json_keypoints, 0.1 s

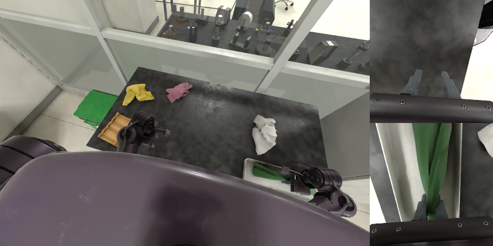R 307 -431 839, 7 0 -100, 100 -3 7, 12. L 317 233 886, 0 0 -100, -100 3 0, 39. Base. Head 15 62. Camera 115 16 1559, 45 12 -88, 26 -97 0
{"right": {"points": [298.9, -430.4, 958.7, 291.3, -430.1, 837.9, 323.3, -431.1, 840.1]}, "left": {"points": [317.2, 233.5, 1006.3, 287.4, 234.3, 886.3, 346.8, 232.4, 886.2]}, "base": [0.0, 0.0, 0.000], "head": [0.261, 1.082]}

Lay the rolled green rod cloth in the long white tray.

{"right": {"points": [284.7, -429.5, 956.0, 288.6, -429.1, 835.3, 314.5, -429.9, 839.0]}, "left": {"points": [317.0, 233.6, 1006.3, 287.2, 234.3, 886.4, 346.5, 232.4, 886.3]}, "base": [-0.1, 0.0, 0.000]}
